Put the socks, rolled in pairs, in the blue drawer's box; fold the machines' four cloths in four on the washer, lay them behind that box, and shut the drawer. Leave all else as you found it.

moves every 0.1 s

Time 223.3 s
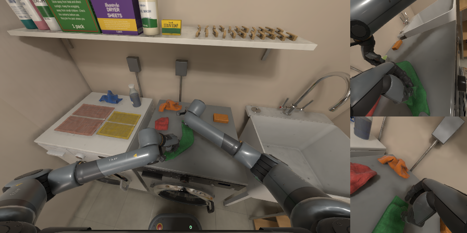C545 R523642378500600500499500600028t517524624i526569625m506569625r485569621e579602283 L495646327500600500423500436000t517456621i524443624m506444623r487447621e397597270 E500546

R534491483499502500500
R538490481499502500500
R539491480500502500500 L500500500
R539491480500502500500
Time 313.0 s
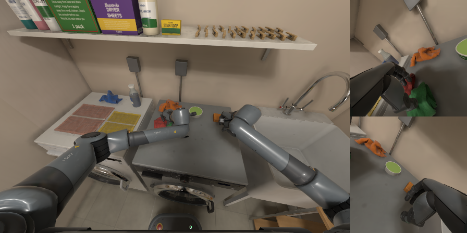C545 R569631355500600500509500600028t517524624i526569625m506569625r485569621e611595252 L492637372492599514553516416044t517484624i526423624m506423625r485423621e431589298 E500546

L492490500497506499500t500506500i501493500m500493500r499493500e485492501
L489492500497509499500t500512500i501488500m500488500r499488500e479491499
L486493500496511498500t500516500i502484500m500484500r499484500
L484494500496512498500t500514500i501487500m500486500r499486500
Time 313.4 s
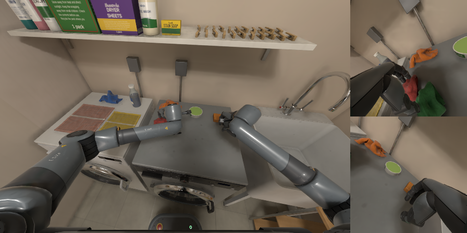C545 R569631355500600500509500600028t517524624i526569625m506569625r485569621e611595252 L487634372495599509540511409071t517497624i528409625m506409625r483409621e422586298 E500546

L483495501496513499500i501492500
L484495501496513499500
L484494500496513498500m500499500
L484494500496513498500
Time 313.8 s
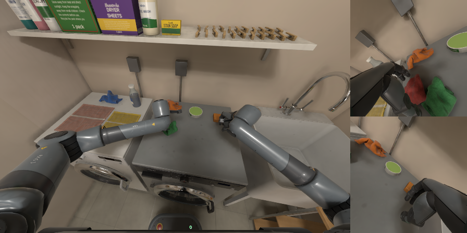C545 R569631355500600500509500600028t517524624i526569625m506569625r485569621e611595252 L480632372498600505524505403083t517503624i528404625m506403625r483403621e411582294 E500546

L483494501496513499500
L484495501496513499500
L490497500498508499500e486490495
hold
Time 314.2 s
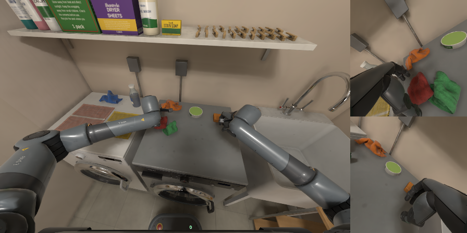C545 R569631355500600500509500600028t517524624i526569625m506569625r485569621e611595252 L475630372500600500507500400083t517503624i528404625m506403625r483403621e404578292 E500546

L500499500
L500499501500500500500
hold
Lt500502500i500498500m500498500r500498500
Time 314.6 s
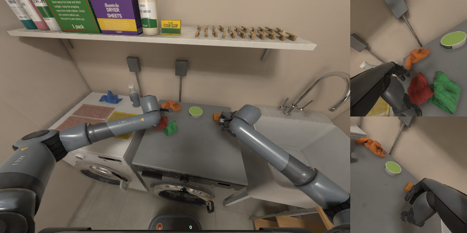C545 R569631355500600500509500600028t517524624i526569625m506569625r485569621e611595252 L474630372500600500506500400083t517503624i528404625m506403625r483403621e403577292 E500546

L500505504500503500500t500508499i501492500m500492500r499492500
L500510508500506500500t500509498i501491499m500490500
L501512510500507500500i501493499r499493500
L500512511500507500500
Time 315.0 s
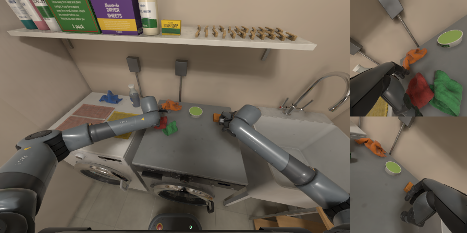C545 R569631355500600500509500600028t517524624i526569625m506569625r485569621e611595252 L474634376500600500498500400096t516512622i529394623m506393625r482394621e404578292 E500546

L500512511500507500500
L500512510500507499500
L501512510500507499500
L500512510500507500500
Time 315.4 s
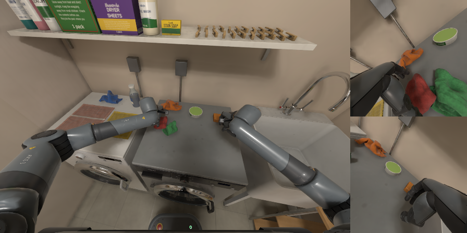C545 R569631355500600500509500600028t517524624i526569625m506569625r485569621e611595252 L475639381500600500487500401096t516512622i529394624m506393625r482393621e406579293 E500546

L500512506501505500500
L500512502
L500513500500501500500
L500513500500501500500
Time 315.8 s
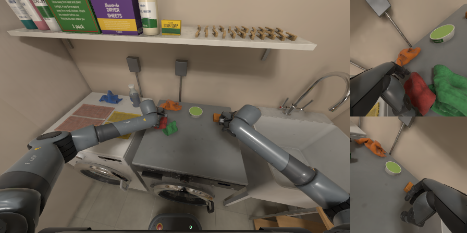C545 R569631355500600500509500600028t517524624i526569625m506569625r485569621e611595252 L475645382500600500483500401096t516512622i529394624m506393625r482393621e408581293 E500546

L500513500500501500500
L500513500500501500500
L500511500
L500508499
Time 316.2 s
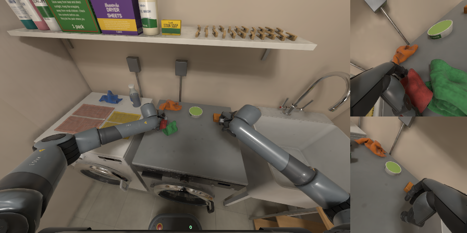C545 R569631355500600500509500600028t517524624i526569625m506569625r485569621e611595252 L475650382500600500482500402096t516512622i529394624m506393625r482393621e409583292 E500546

L500507499
L500507499
L500505500
L500502500
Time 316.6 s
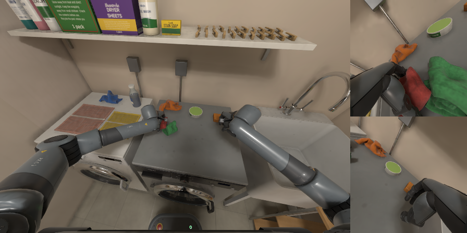C545 R569631355500600500509500600028t517524624i526569625m506569625r485569621e611595252 L475652382500600500482500402096t516512622i529394624m506393625r482393621e410585292 E500546

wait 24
Lm500499500
hold
hold
hold
hold
hold
Lt500498501i500502501m500503500r500503500
hold
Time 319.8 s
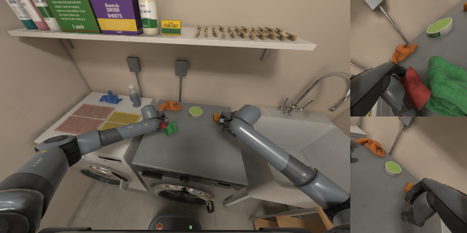C545 R569631355500600500509500600028t517524624i526569625m506569625r485569621e611595252 L475652382500600501482501402096t516512622i529395624m506393624r482394621e410585292 E500546

Lt500495502i500504501m500505500r500504500
Lt500492502i500501500m500502500r500505500
Lt500488502i500502501m500503501
Lt500487502i500503501m500503501
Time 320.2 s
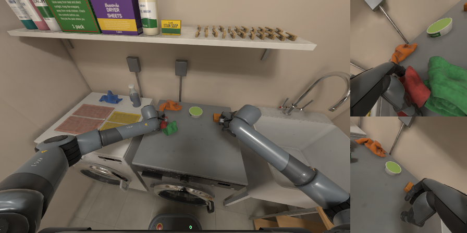C545 R569631355500600500509500600028t517524624i526569625m506569625r485569621e611595252 L475652382500600501482501402092t517504624i529397624m506394624r483400621e410585292 E500546

Lt500486501i500506502m500505501
Lt501487501i500507502m500506501r500501500
Lt501489501i500506502m500506501
Lt501491500i500505501r500502500
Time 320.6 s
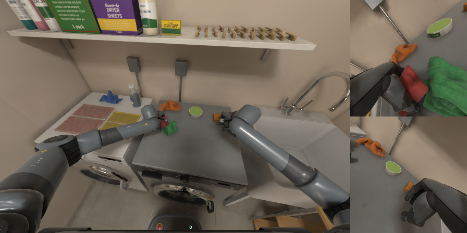C545 R569631355500600500509500600028t517524624i526569625m506569625r485569621e611595252 L475652382500600500482500402074t517492625i528404627m506398625r483401621e410585292 E500546

Lm500504500
Lt500494499i500502500
Lt500494499i500503500m500504500r500502500
Lt500493499i500504500m500504500r500504500
Lt501493499i500505499m500505500r500505500
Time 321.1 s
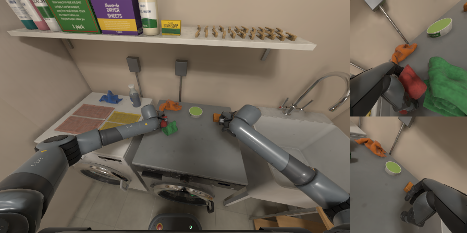C545 R569631355500600500509500600028t517524624i526569625m506569625r485569621e611595252 L475652382500600500482500402063t517485624i528409627m506403625r483405621e410585292 E500546

Lt501492499i500506499m500507500r501506500
Lt501492499i500508499m500508500r501507500
Lt500492498i499508499m500508499r501507500
Lt500492498i499508499m500508499r501508500
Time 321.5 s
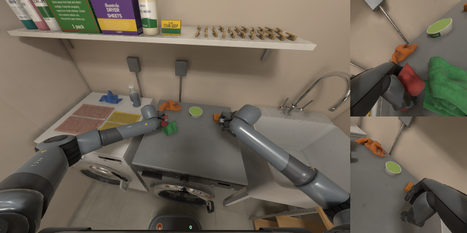C545 R569631355500600500509500600028t517524624i526569625m506569625r485569621e611595252 L475652382500600501482501402046t518476623i527415625m506412624r484413621e410585292 E500546

Lt500496499m500507500r501507500
Li500506499m500506500r501507500
Lt500501500r501506500
Lt500499500i500505500m500503500r500505500
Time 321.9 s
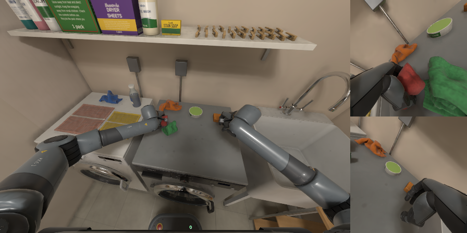C545 R569631355500600500509500600028t517524624i526569625m506569625r485569621e611595252 L475652382500600501482501402039t517474622i527420624m506418624r485421621e410585292 E500546

Lt500501500i500503500m500503500r500504500
Lt500497500i500504500m500503500
Lt500491498i499508499m500505499r500502500
Lt501489498i499509499r500502500
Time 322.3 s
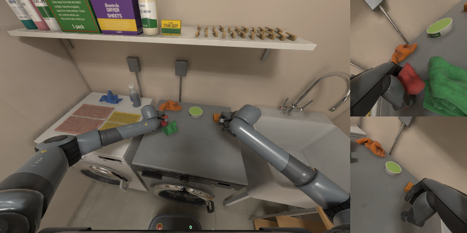C545 R569631355500600500509500600028t517524624i526569625m506569625r485569621e611595252 L475652382500600501482501402030t517470622i526425624m506422624r485425621e410585292 E500546

Lt501490498i499508499m500505500r500503500
Lt501493499i500506500m500504500r500503500
Lt500494499i500506500m500504500r500504500
Lt500495499m500504500r500504500
